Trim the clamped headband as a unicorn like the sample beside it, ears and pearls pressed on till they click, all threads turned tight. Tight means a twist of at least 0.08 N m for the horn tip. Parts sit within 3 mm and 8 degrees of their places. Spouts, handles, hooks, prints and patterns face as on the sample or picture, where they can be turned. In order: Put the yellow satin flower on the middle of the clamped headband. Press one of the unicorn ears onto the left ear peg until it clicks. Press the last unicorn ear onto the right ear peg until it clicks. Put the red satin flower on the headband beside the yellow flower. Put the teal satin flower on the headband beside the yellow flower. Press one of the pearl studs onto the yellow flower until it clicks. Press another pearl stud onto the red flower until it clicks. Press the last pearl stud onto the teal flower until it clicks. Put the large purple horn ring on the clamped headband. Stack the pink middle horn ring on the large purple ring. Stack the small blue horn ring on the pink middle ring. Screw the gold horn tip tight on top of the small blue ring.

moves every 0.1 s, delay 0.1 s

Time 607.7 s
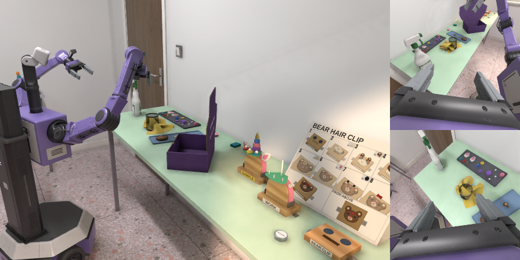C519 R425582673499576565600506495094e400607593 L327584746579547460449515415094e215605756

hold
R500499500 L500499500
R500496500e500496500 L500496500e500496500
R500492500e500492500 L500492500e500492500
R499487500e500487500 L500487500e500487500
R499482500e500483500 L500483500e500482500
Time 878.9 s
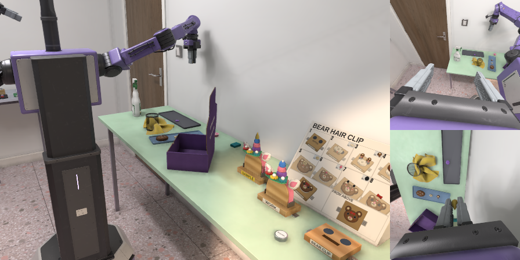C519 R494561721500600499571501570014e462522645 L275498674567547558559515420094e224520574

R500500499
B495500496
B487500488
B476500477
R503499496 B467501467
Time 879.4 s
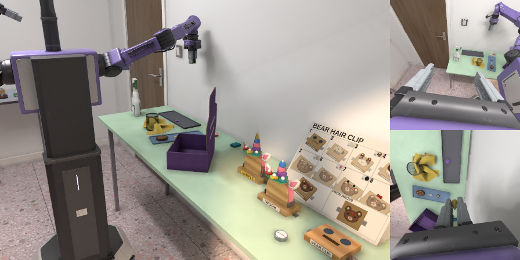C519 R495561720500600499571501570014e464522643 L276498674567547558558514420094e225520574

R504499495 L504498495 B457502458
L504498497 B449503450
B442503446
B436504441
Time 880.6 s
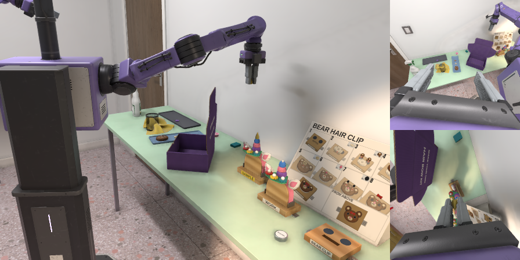C519 R559561569499600500595501530014e496522517 L344498628586547521516515402094e251520564

B444503452
B451503459
B459502465
R499500503 B469502474
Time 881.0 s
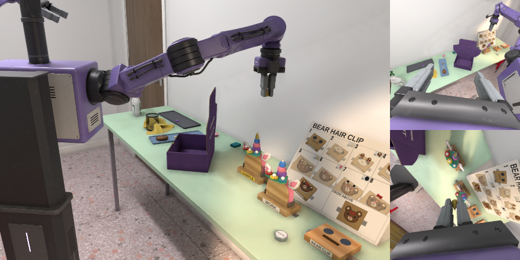C519 R564561517499600500599501516014e493522475 L359498607588547508501515401094e259520557

L499501503 B479501483
R500500506 L498502504 B489501490
R500500506
hold
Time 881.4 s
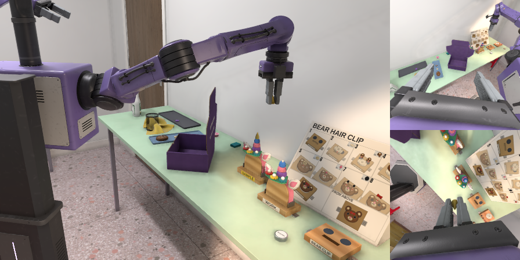C519 R563561497499600500599500510014e491522459 L364498598588547503496515401094e261520554

hold
hold
hold
hold
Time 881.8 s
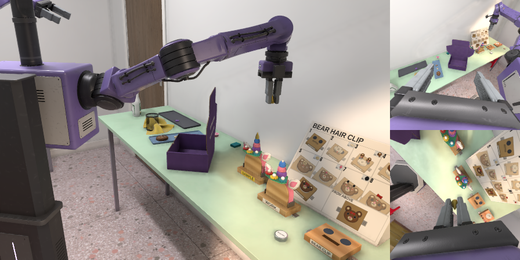C519 R563561499500600499599501510014e491522459 L363498599588547503496515401094e261520554

hold
hold
L500500501
hold
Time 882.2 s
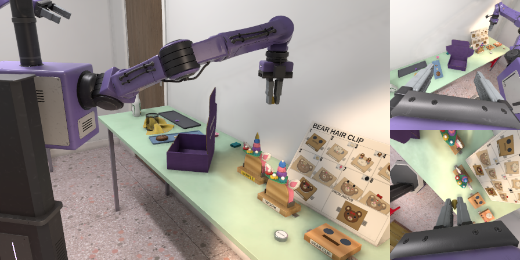C519 R563561498499600500600501510014e491522459 L364498599588547503495515401094e261520554

hold
hold
R500501500
R502506500500497500500
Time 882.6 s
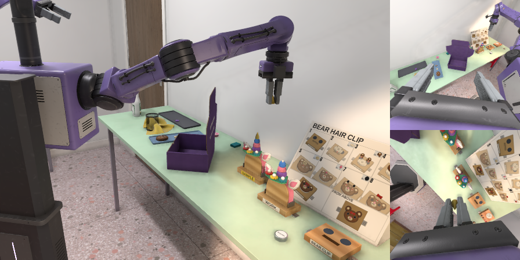C519 R563561498499600500600501510014e491522459 L364498599588547503495515401094e261520554

R504514500500494500500
R509527500500488500500
R513538501500484500500
R516546501500480500500
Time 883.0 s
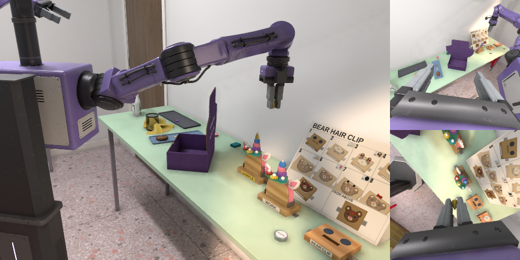C519 R565566498499600500598501518014e492524459 L364498599588547503495515401094e261520554

R517551501500478500500
R517552500500478500500
R517553500500477499500
R517552500500477499500
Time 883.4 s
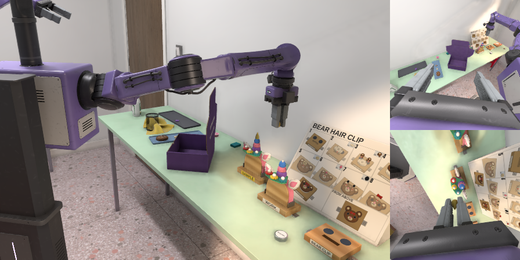C519 R570583498499600499591501541014e495531460 L364498599588547503495515401094e261520554

R516552500500478499500
R514547500500480500500
R511541501500484500500
R508532500500490500500
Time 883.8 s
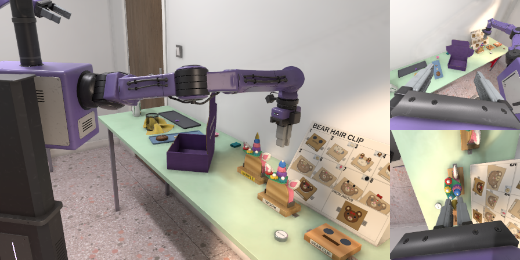C519 R576599498499600499578501562014e499538463 L364498599588547503495515401094e261520554

R504524500
R501514500
hold
hold
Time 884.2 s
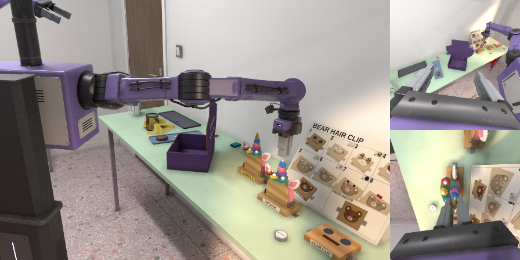C519 R577607498499600499574501567014e501542466 L364498599588547503495515401094e261520554

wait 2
R500504499e500498501
R501508499500500499500e500500500
R501510499e500501500
R500509500e500501500
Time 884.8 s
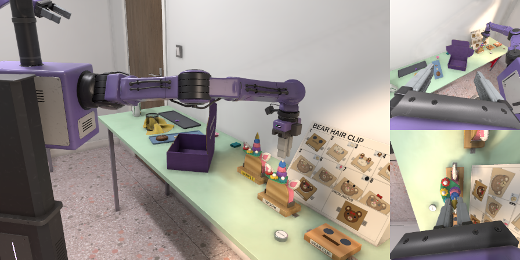C519 R577608498500600499574501567014e501542466 L364498599588547503495515401094e261520554

hold
hold
hold
hold
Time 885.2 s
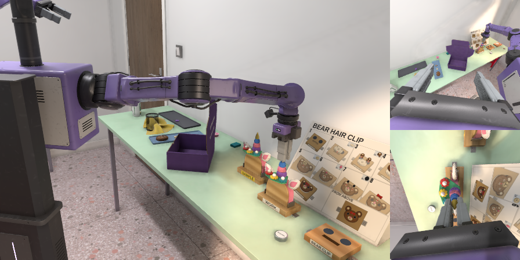C519 R577611498500600499574500567014e501542466 L364498599588547503495515401094e261520554

R500501500
R500503500500502500500
R500503500500514500500
R500503500500528500500
R500502500500540500500
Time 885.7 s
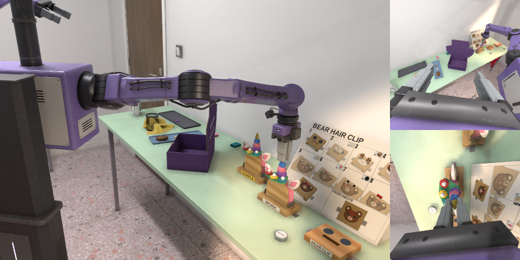C519 R577612498500600499579500561014e501542466 L364498599588547503495515401094e261520554

R499502500500545500500
R499502500500546500500
R499502500500546500500
R500503500500546500500e500499501
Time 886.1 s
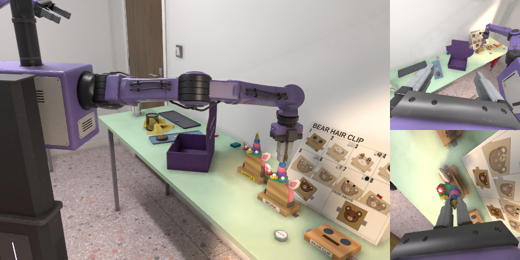C519 R577612498500600499599500516014e501543466 L364498599588547503495515401094e261520554

R500502500500544500500
R500501501500531500500
R500501500500517500500
hold
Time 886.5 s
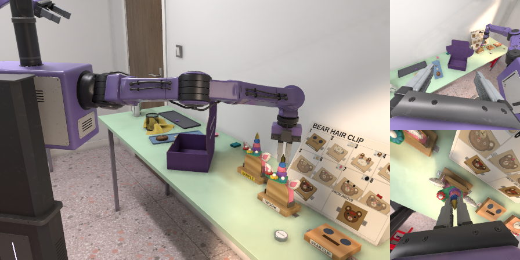C519 R577613498499600499597501474014e501543466 L364498599588547503495515401094e261520554

hold
hold
R500501501500523500500
R500501501500545500500
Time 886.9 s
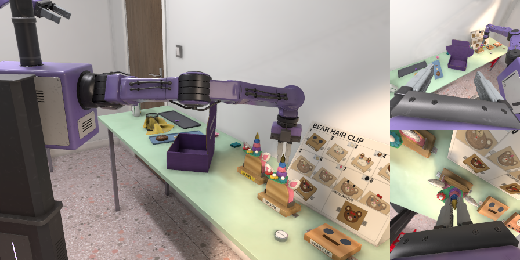C519 R577613498499600500595500469014e501543466 L364498599588547503495515401094e261520554

R500501501500564500500
R500501501500570500500
R500501501500572500500e501501500
R500501501500572500500
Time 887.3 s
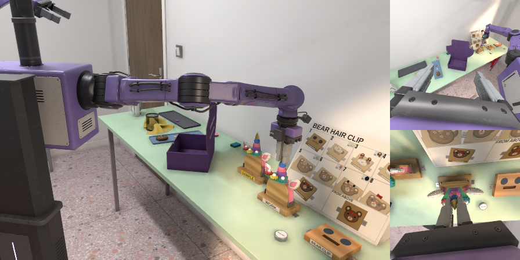C519 R576613498499600500555500416014e501544466 L364498599588547503495515401094e261520554

R501501501500572500500
R501501501500572500500
R501501501500573500500
R501501500500573500500e500501499
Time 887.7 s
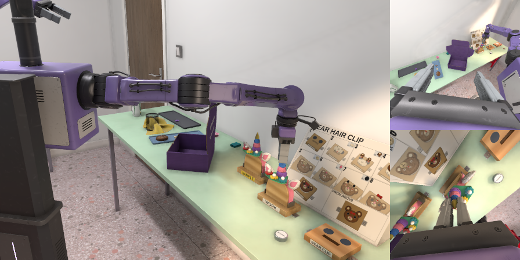C519 R576613498499600501477500403014e501545465 L363498599588547503495515401094e261520554

R501501500500573500500
R501501500500572500500
R501500500500572500500
R501500500500572500500
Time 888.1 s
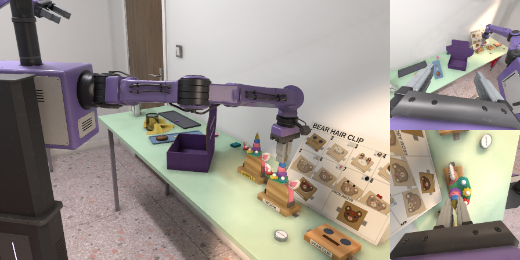C519 R577613498500600501413500451014e501545465 L364498599588547503495515401094e261520554

R501500500500572500500e500501500
R501500500500573500500
R500500499500573500500
R500500499500573500500
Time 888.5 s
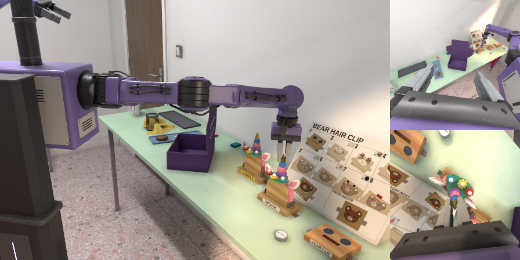C519 R577613499501600501402500520014e501546465 L364498599588547503495515401094e261520554

R500500499500572500500
R500500499500568500500e500500501
R500500499500549500500
R499500500500528500500
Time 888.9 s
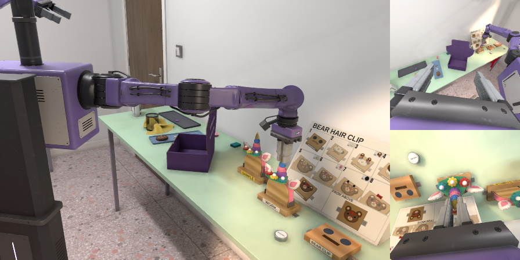C519 R577613498501600500454500589014e501547464 L364498599588547503495515401094e261520554

hold
R499500500
hold
hold
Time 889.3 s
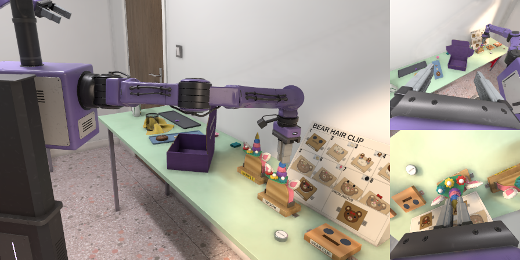C519 R577613498501600500469500595014e501547465 L364498599588547503495515401094e261520554

R499500500500501500510
R499500500500499500507
R499500500500481500500
R499500500500457500500
R499500500500438500500
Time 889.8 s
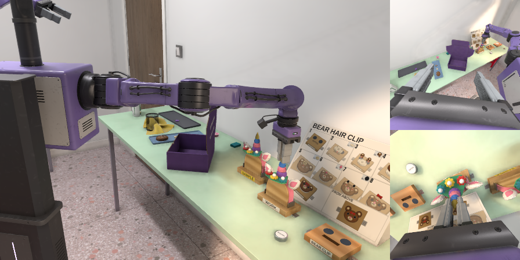C519 R577613498501600500462500592014e501547465 L364498599588547503495515401094e261520554

R499500500500430500500
R499500500500428500500
R499500501500428500500e500496501
R499500501500428500500
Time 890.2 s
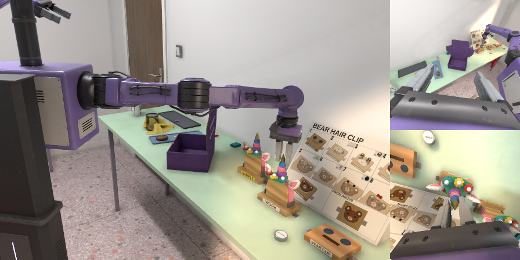C519 R577613498501600501413500549021e501547464 L364498599588547503495515401094e261520554

R499499500500428500500
R499499500500429500500
R499499499500429500500
R499500499500429500500e500496501
